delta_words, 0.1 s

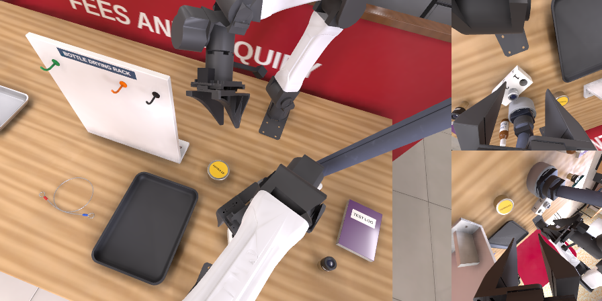R 48 479 361, 1 72 -69, 74 -47 -48, 43. L 59 547 113, -9 99 13, -62 -15 77, 75. Camera 661, 7 86 51, 100 -8 0

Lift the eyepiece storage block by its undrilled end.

R right 8 up 2 near 19 tipnear 3 ccw 5 tipleft 2 open 1 L right 39 down 7 near 7 cw 13
